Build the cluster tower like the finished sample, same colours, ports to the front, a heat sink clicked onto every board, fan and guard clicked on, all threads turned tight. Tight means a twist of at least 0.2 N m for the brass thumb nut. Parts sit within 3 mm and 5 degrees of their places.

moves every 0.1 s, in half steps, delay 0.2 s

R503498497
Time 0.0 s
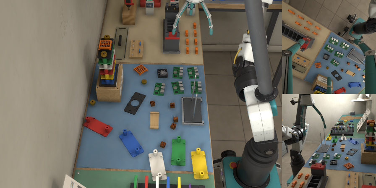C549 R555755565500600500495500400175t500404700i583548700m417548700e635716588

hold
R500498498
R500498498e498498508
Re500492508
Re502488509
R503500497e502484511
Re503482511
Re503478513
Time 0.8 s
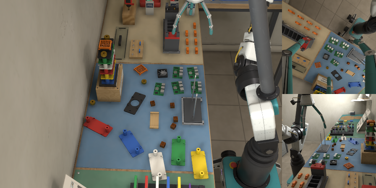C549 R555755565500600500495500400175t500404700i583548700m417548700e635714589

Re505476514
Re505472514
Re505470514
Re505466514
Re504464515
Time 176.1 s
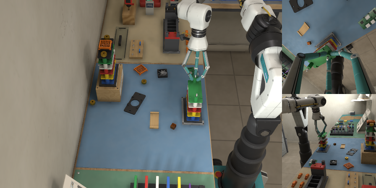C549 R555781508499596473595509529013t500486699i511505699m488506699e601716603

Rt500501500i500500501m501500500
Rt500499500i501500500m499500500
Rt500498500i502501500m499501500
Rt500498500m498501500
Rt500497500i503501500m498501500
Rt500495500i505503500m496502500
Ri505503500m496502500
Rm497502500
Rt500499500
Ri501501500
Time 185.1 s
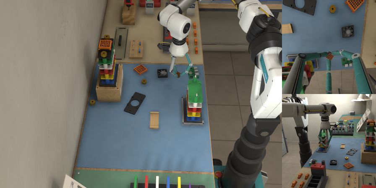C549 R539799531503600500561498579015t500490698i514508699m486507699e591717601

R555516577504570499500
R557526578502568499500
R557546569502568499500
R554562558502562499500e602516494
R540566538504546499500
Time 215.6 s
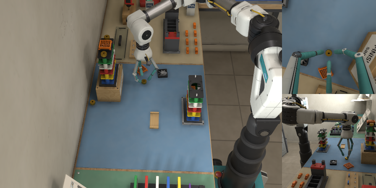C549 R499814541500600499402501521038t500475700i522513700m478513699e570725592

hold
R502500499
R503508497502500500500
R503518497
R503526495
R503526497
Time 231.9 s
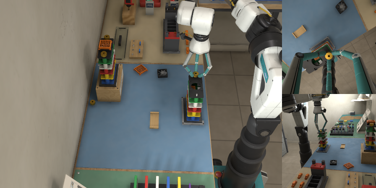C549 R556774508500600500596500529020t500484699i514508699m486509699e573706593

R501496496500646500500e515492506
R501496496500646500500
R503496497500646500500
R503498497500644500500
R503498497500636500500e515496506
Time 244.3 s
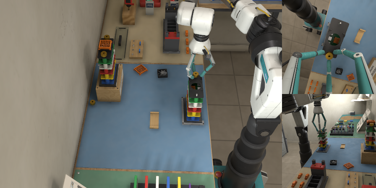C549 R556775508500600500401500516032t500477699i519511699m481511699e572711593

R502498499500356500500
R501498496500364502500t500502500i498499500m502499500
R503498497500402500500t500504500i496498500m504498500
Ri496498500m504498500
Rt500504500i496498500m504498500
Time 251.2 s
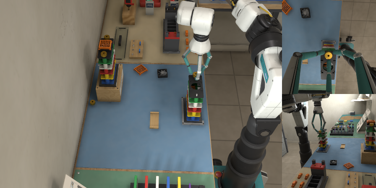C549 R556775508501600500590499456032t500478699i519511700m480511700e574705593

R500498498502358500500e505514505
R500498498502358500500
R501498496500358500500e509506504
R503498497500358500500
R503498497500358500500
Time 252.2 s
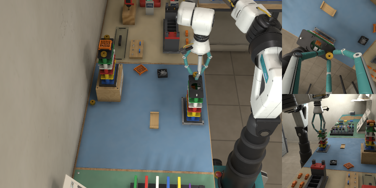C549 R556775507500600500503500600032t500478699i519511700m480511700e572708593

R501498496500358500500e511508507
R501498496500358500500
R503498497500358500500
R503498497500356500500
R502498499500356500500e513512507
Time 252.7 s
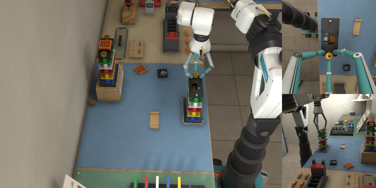C549 R556775508500600500410500544032t500478699i519511700m480511700e572710593

R500498498500382500500t500504500i495497500m505498500
R503498497500428500500
R503498497t500504500i495498500m505497500
Rt500501500i498499499m502499499
Rt500504498i493496497m508496497
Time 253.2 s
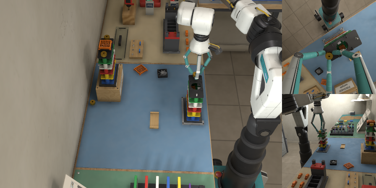C549 R556775508500600500411500455024t500481699i515509700m484510700e572712593

Rt500509497i487492495m514493495
R503498497500524500500t500507498i489494496m512493496
R503496497500570500500t500507498i487493495m514492495
R503496497500612500500t500508498i486493495m515492495e515494506
R503496497500636500500
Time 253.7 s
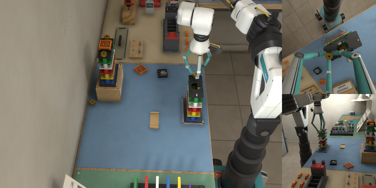C549 R556775508500600500409500458020t500484698i514507699m485509699e572712593

R503498497502642500500i485494495m514491495
R503498497500644500500e514494503
R503498497500644500500i484494494m513490494
R502496499500646500500t500509497i482493493m515488493
R504496499500646500500t500507498i484495495m513490495e517492506
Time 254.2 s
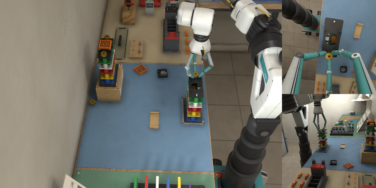C549 R556775507500600500415500552019t500485698i514507699m486509699e572710593

R505496497500646500500t500509497i481494493m515489494
R505496497500644500500t500511496i479493492m517488493
R505498497500644500500t500512496i477492491m519487492e514492503
R505498497500636500500
R505496495500624500500
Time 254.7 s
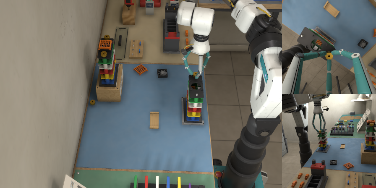C549 R555775507500600500504500600019t500485698i514507699m486509699e573708593

R507496496500610500500i477493491m518486492
R505496495500604500500
R506496493500600498500e509494504
R504496493500600498500e509492504
R504496493500600500500i476494491e511492505
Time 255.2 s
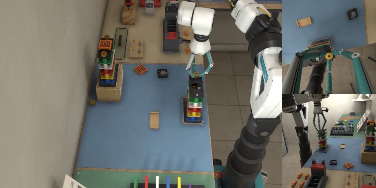C549 R556775508500600500575500567019t500485698i514507699m486509699e573707593

R502496492500600500500e511496505
R502496492500600500500e511496505
R502496492500600500500i476496491m517486492
R502496492500600500500
R500496492500600500500
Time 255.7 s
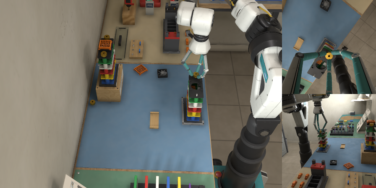C549 R556775508500600500600500492019t500484698i515506699m487509699e573705593

R500496492500602500500
R498496493500602500500i474498491m516485492e517496508
R498496493500602502500
R497496495500600502500i473500491m514483492
R497496495500600502500
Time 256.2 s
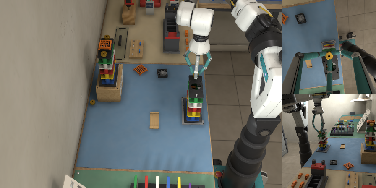C549 R555775508501600500569500427019t500485698i516505699m488510699e573704593

R497496497500602500500t501512496i471502491m513481492
R497496497500584500500t501512496m513479492
R497496497500554500500
R497496495500524502500t501512496m511476492
Rt501513496i475496491m508477493
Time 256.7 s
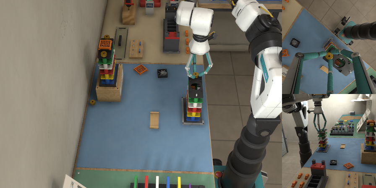C549 R555775507501600500507500400019t500484698i514508699m490512699e573703593

hold
hold
Rt500507498i487497496m505491497
Rt500500499i499500500m501500500
Rt500499500i501501500m499500500
Rt500498500m498500500
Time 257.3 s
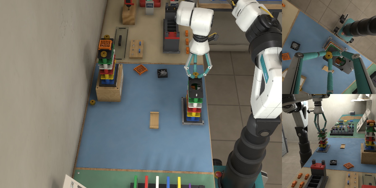C549 R555775507500600500502500400019t500483699i513510699m490511698e574703593

Rt500498500i500501499m497500500
Rt500497500i500501499m497500500
Rt500496500i505503499m493502500
Rt500497501i506502500m492501500
Rt500498501m494500501
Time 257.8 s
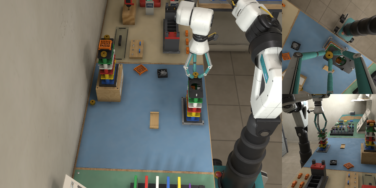C549 R555775507500600500501500400026t500479698i516511699m487512699e574703593

Rt500499501i501500501
Rt500499500m499500500
Ri500499500
Rm499500500
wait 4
R502500499
hold
hold
hold
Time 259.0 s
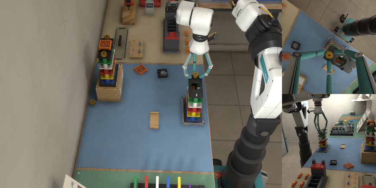C549 R555775507500600500501500400037t500475699i522512699m479513699e574703593

R503498497500474500500t500502500i498499500m502499500e513502507
R503498497500446500500t500504499i495497499m505497499
R503498497500412500500t500501500i499499500m501499500
R503498497500392500500t500504500i495497499m505497499e511506507
R504498499500380500500t500499501i501501501m498500501
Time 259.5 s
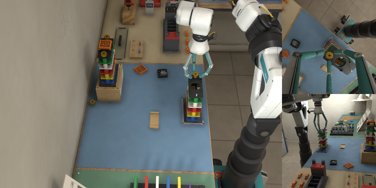C549 R555775508500600500513500401032t500477699i520511699m481512699e574703593

R505498497500374500500
R505498497502372500500
R505498497500372502500m499501500
R503498497500372502500e511512505
R505498497500378500500t500503500i497498500m504498500
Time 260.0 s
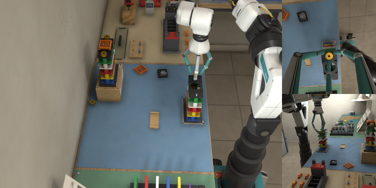C549 R555775508500600500583500445032t500477700i519511700m480511700e574704593

R504498499502414500500t500506500i495497500m505497500
R503498497500454500500i495497500m505497500
Rt500503499i497498499m504498499
Rt500507498i492495497m510495497
Rt500511496i486492494m514492494
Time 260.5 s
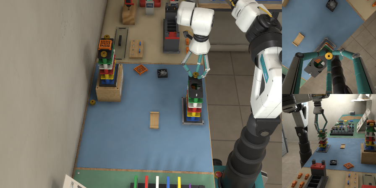C549 R555775508500600500599500516023t500482700i515509700m484509700e573706593

R503498497500506500500t500512496i486492494m515492494
R503496497502532500500i486492494m515491494
R503496497502564500500i485491494
R501496496500588500500t500512496e513494505
R501496496500596500500t500513496i482493494m515489494
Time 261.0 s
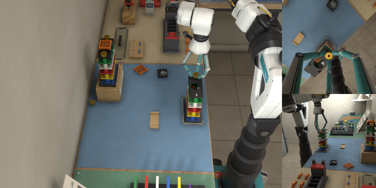C549 R555775508500600500599500513020t500483699i514508699m486509699e574706593

R502496499500598500500t500514495i477494492m514487493
R501496496500600500500t500515495i475495492m514484493
R499496496500600500500t500513495i478500493m511482493
R499496494500600500500t500514495i475502492m512478492e511494505
R499496496500600500500i474505492m509475492
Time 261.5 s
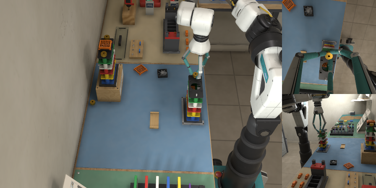C549 R555775508500600500586500448018t500484698i516501699m490513699e574704593

R499496496500600500500i473508492m507472492
R497496495500600500500t501514495i476511494
R495496495500594500500t501514496i481514496
R495496495500568500500t501512496i484515497m506471493e515496506
Rt500512497i491497497m513485494
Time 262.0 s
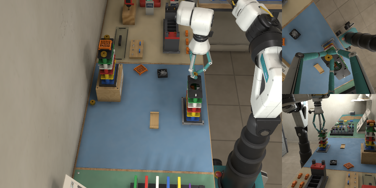C549 R555775508501600500530500405016t500485698i510494696m494516698e574703593

Rt500506499i500492499m512489495
R497498503501504502500t500503501i503495501m507492498
Rt500500501i502502502m499494501
Rt500499501i503503502m498494501
Rt500495501i506505502m494496501
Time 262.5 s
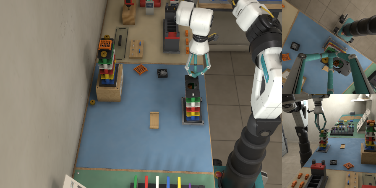C549 R555775507501600500500500400000t500493697i501500695m498508696e574702593

Ri506505502m494498501
Rt500493501i507505502m491499501
Rt500490501i510506502m486502502
Rt500488501i512507501m483504502
R498500500i509506501m483503503
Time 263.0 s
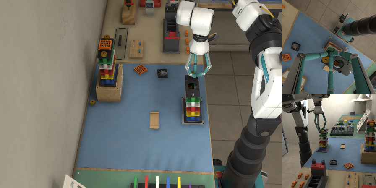C549 R555775507500600500500500400009t500488698i510505698m497510697e574702593

Rm486500501
Rt500499500m496499500
hold
Rm501498500
hold
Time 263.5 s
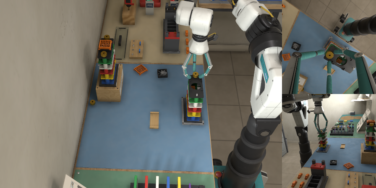C549 R554775508500600500500500400038t500476699i521512700m477514699e574702593

Rm501500500
hold
R501498496500496500500t500502500i498499500m502499500
R503498497500474500500t500504499i494497498m505497499
R503498497500448500500t500501500i499499500m501499500
R504498499500414500500
R504498499500392500500m499501501
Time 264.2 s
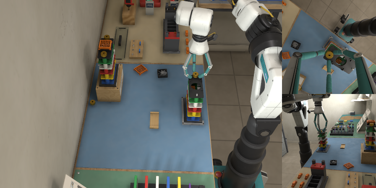C549 R554775508500600500507500400030t500478699i518511699m481511699e574702593

R504498499500378500500e514512510
R505498497500372500500
R505498497500370500500
R505498497500370500500
R505498497500372500500e511510507
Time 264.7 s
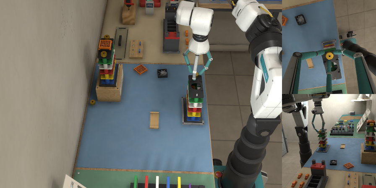C549 R555775508500600500571500430033t500477699i520511700m480512700e574704593

R505498497500378500500t500502500i497499500m503498500
R505498497500412500500t500504500i495497500m505497500
Rt500504500m505497500
Rt500504500i496498500m504498500
Rt500501500i498499499m503498499
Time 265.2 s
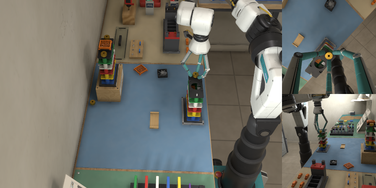C549 R555775508500600500599500515025t500480699i516509700m484509700e574705593

Rt500505498i492495497m509495496
Rt500509497i487492495m514492495
Rt500511496i486492494m515491494
R503496497500506500500t500510497
R501496496500532500500i487492495
R501496496500564500500
R501496496502586500500i487493495m513491495
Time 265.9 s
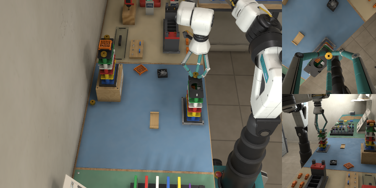C549 R556775508501600500599500516020t500483698i514508699m486508699e574706594

R501496496502596500500t500510497i484494495m513489495e509494504
R501498496502598500500t500512496i479495493m513487494
R501498496500600500500t500510497i481498494m509486495
R499498494500600500500i481501494m509484494
R497496495500600500500t500511497i478503494m509480494e513496505
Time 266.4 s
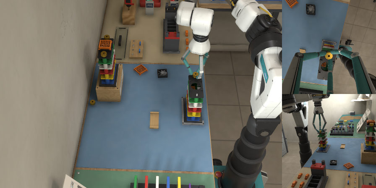C549 R555775508500600500589500455019t500484698i516502699m490512699e573705593

R497496495500600502500t500513496i476505493m509476493
R497496495500600502500t500514495i474508493m508473492
R497496495500600502500i478512495m508472492
R495496495500594500500i481514496e515494506
R495498497500568500500
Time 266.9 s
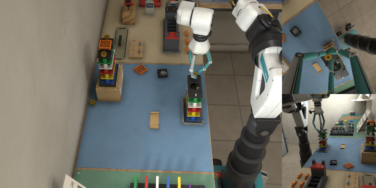C549 R555775508500600500537500407015t500484698i510498697m493514698e574703593

Rt500516495i497495499m510474492
Rt501517495i494485496m507475493
Rt501515495
Rt501514496i494491496m505476494
Rt501510497i495495497m508489496
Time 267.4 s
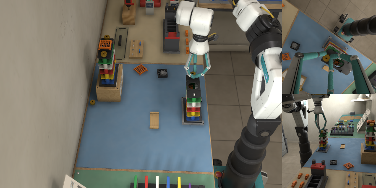C549 R555775507500600499501499400011t500484698i502507696m494511698e575702593

Rt500504499i498499499m501494499
Rt500499500i499500500m499500500
Ri499500500m498499500
Rt500498500i500499500m497498500
Rt500497500i501499499m496498500
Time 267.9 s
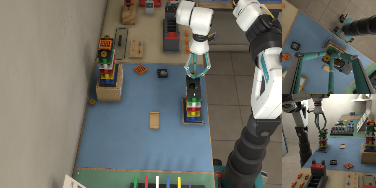C549 R555775507500600499500499400015t500483698i505509697m494515698e575702594

Rt500494501i506502500m489500501
Rt500493501i514504501m484501502
Rt500496501i515504502m484500502
Ri510502501m493498501
Ri503500501m499497500
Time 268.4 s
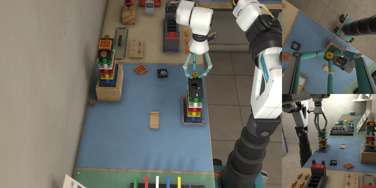C549 R554775508500600499500499400034t500476699i518513698m482516699e575702594

R503498495i498499500
hold
hold
hold
R503498497500476500500t500502500i498499500m502498500
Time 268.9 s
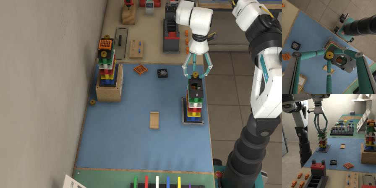C549 R554775508500600500501500400038t500475699i522513699m478513700e575702593

R503498497500448500500t500503499i496498499m504497499
R505498497502414500500t500508498i489494497m511493497
R504498499502392500500t500501500i498499500m502499500
R504498499501378502500t500498501i503501501m496502501e511512507
R504498499500374500500i505501502
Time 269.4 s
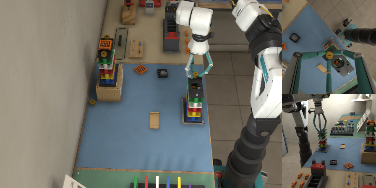C549 R555775508500600500532500405023t500481698i516510698m486508698e574703593

R505498497500372500500
R507498498500372500500i501500500e513510507
R505498497500372500500
R505498497500380500500t500502500i497498499m502499500
R505498497500414500500t500504500i495498500m504498500
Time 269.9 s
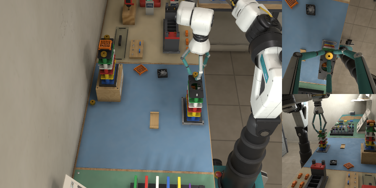C549 R555775508500600500595500469033t500478699i520511700m480511699e574705593

R503498497500454502500
Rt500504500i496498500m504498500
Rt500501500i498499500m501499500
Rt500506498i492495497m508495497
Rt500511496i486492495m514492495
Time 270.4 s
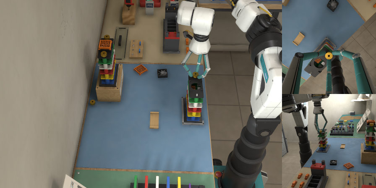C549 R555775508499600500599501516023t500482699i515509699m484509699e574706594

Rt500511496i486492495
R503496497500506500500
R503496497500532500500t500511497i486492495m514492495
R503496497500564500500
R503496497502588500500e508490502
R501498496502596499500t500512496i483493493m513490494
R501498496500598498500t500514495i479494492m512487494
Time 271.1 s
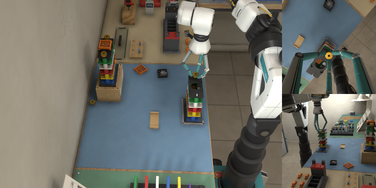C549 R555775508499600499600501507020t500483699i514507699m486509699e574706594

R501498496500600500500t500512496i481498494m509486495
R501496496500600500500t500510497i482502495m506484496
R499496494500600500500t500512497i479504495m506480495e511494505
R498496493500600500500t500514496i477505494m507477494
R497496495500600502500t500515495i476508493m507474492
